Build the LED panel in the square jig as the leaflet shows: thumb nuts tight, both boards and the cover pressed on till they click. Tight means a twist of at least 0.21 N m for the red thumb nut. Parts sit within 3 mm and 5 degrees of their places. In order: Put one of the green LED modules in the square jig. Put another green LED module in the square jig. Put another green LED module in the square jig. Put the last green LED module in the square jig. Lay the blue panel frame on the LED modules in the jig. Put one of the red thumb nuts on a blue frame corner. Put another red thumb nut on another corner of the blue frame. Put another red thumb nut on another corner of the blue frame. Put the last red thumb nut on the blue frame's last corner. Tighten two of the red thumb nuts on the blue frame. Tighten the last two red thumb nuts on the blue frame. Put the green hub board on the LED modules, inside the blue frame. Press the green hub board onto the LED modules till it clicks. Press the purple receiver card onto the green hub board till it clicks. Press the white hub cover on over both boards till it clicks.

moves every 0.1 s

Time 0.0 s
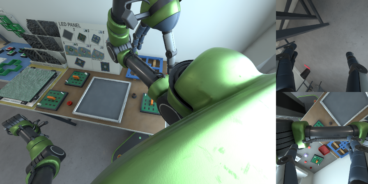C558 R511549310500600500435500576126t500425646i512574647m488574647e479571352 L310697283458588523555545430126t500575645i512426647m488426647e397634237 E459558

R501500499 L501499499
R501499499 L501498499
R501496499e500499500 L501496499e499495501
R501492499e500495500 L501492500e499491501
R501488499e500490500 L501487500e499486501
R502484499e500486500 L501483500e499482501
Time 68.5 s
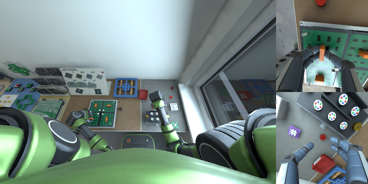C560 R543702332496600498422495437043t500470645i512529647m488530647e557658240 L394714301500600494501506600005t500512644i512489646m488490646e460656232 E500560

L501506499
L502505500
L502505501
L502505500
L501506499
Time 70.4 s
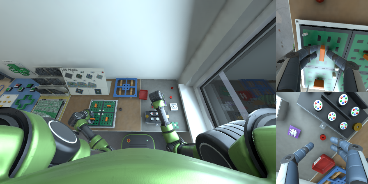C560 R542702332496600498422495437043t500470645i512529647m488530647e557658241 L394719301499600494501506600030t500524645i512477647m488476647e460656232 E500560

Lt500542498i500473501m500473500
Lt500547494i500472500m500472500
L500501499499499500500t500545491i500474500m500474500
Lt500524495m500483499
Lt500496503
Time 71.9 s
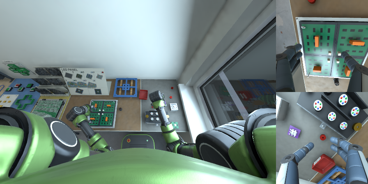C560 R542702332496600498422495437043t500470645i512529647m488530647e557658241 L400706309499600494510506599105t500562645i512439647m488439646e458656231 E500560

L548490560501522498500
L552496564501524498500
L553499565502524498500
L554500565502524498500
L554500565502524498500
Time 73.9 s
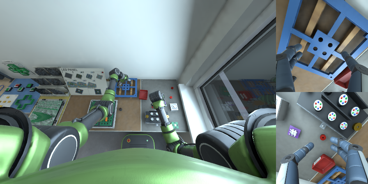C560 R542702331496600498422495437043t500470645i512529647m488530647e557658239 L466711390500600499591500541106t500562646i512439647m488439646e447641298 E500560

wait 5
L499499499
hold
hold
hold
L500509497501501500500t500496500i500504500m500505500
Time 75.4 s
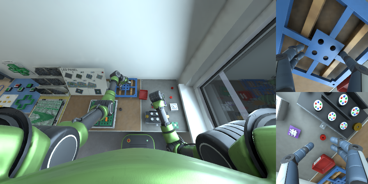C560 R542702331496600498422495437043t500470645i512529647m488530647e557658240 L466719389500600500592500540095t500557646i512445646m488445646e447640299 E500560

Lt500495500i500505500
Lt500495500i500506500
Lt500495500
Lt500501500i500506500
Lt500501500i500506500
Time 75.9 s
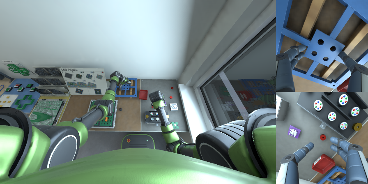C560 R542702331496600498422495437043t500470645i512529647m488530647e557658240 L466720389500600500592500540089t500555645i512451646m488445646e447640299 E500560

Li500506500
Li500506500
Li500506500
L501500499i500506501
Li500506501
Li500506500
Lt500499500i500501500
Lt500482500i500512499m500514501
Lt500466497i500525497m500527500
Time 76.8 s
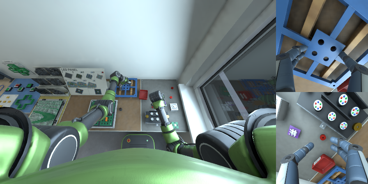C560 R542702331496600498422495437043t500470645i512529647m488530647e557658240 L466720389500600500592500540086t500554645i512455646m488446646e447640299 E500560

L500499499t500454491i500535493m500537497
L499497498
L499495498t500455490i500536492m500538495
L499491499
L499487499
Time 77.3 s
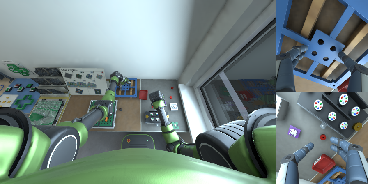C560 R542702331496600498422495437043t500470645i512529647m488530647e557658239 L465719388500600499592500540082t500551645i512457646m488447647e447641298 E500560

L500482500
L500482499
L500484499
hold
hold
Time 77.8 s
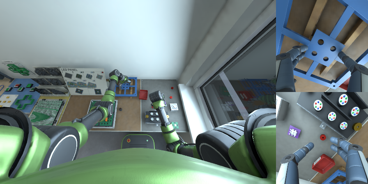C560 R542702331496600498422495437043t500470645i512529647m488530647e557658239 L465714388500600500592500540082t500551645i512457646m488447647e447642297 E500560

hold
hold
L501490499
L501483496
L499476483
L497474466
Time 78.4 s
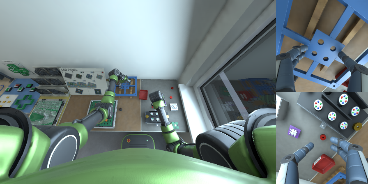C560 R542702331496600498422495437043t500470645i512529647m488530647e557658239 L465710386500600500592500540082t500551645i512457646m488447647e447643294 E500560

L494480445
L492487429
L490493419501500501500
L488495417
L480498419
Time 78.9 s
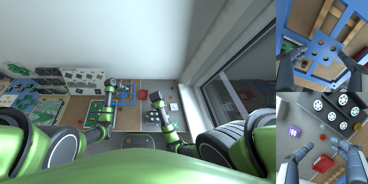C560 R542702331496600498422495437043t500470645i512529647m488530647e557658240 L461706358499600501592500540082t500551645i512457646m488447647e445655267 E500560

L471499423
L459501429
L450502435
L440503443
L435504449
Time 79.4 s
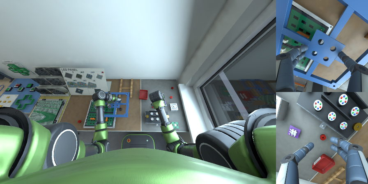C560 R543702332496600498422495437043t500470645i512529647m488530647e557658240 L443708331500600501592500540082t500551645i512457646m488447647e446658241 E500560

L430504457
L430504463
L435503471
L444503476
L457502483
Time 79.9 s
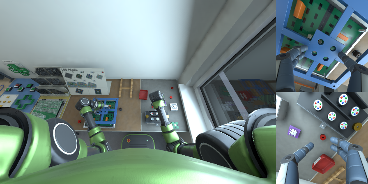C560 R543702332496600498422495437043t500470645i512529647m488530647e557658240 L417710318500600501592500540082t500551645i512457646m488447647e449658238 E500560

L470501487
L482499493
hold
hold
hold
hold
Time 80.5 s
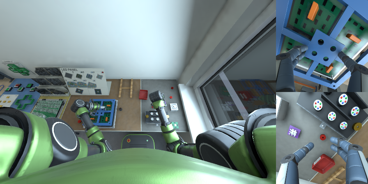C560 R543702332496600498422495437043t500470645i512529647m488530647e557658240 L411711315499600501592500540082t500551645i512457646m488447647e448658240 E500560

L501498499
L500500499500500501500
L500503499
L500504500
L500504500
L500503500
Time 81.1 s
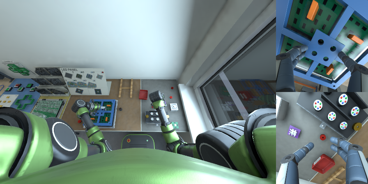C560 R543702332496600498422495437043t500470645i512529647m488530647e557658240 L411713316499600500592501540082t500551645i512457646m488447647e448658240 E500560

L500504499
L500504499
L501504498
L501504499
L501504499
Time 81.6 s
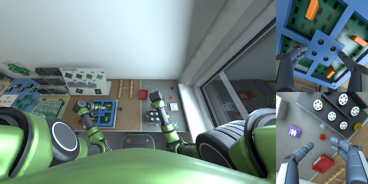C560 R543702332496600498422495437043t500470645i512529647m488530647e557658240 L410716316498600500592501540082t500551645i512457646m488447647e448658240 E500560

L501505499
L500505499
L500505499
L500504499
L501504499
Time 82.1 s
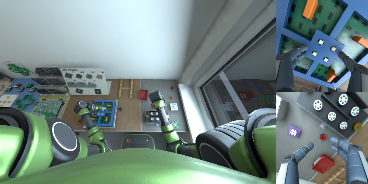C560 R543702332496600498422495437043t500470645i512529647m488530647e557658240 L410719316498600500592501540082t500551645i512457646m488447647e448658240 E500560

hold
L501497499
hold
hold
hold
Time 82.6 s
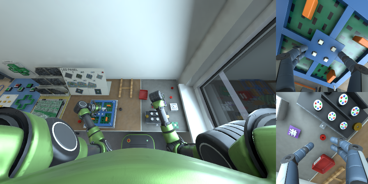C560 R543702332496600498422495437043t500470645i512529647m488530647e557658240 L410719316499600500592501540082t500551645i512457646m488447647e448658240 E500560

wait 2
L501499499t500466495i500528495m500529498
Lt500488500i500510500m500510501
Lt500501500i500499500m500499500
Lt500502500i500498500m500498500
L500499499t500502500i500497500m500497500
Lt500503500i500496500m500496500
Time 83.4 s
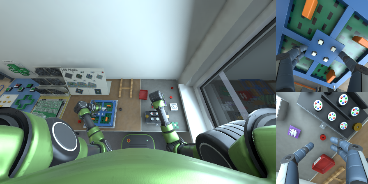C560 R542702332496600498422495437043t500470645i512529647m488530647e557658240 L410719316498600500592501540087t500554645i512454647m488444647e448658240 E500560

Lt500504500i500489500m500495500
Lt500503501i500488500m500498500
Li500492500m500502500
Lt500500501i500498500m500504500
Lt500499500i500501500m500504500
hold
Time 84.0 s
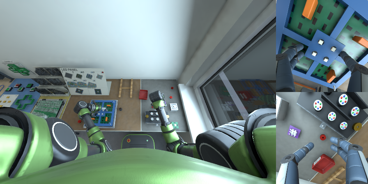C560 R542702332496600498422495437043t500470645i512529647m488530647e557658240 L410719316498600501592501540096t500557646i512444647m488444647e448658241 E500560

L500497499t500498500
L500490499
L500483499t500494500i500505500m500505500
L501479498t500499500i500501500m500501500
L501479498t500501500
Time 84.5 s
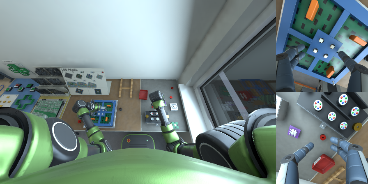C560 R543702332496600498422495437043t500470645i512529647m488530647e557658240 L410715316498600501592501540089t500553646i512447647m488447647e448658240 E500560

L501485499m500498500
hold
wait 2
L500499499
hold
L500496499t500492500i500508500m500508500
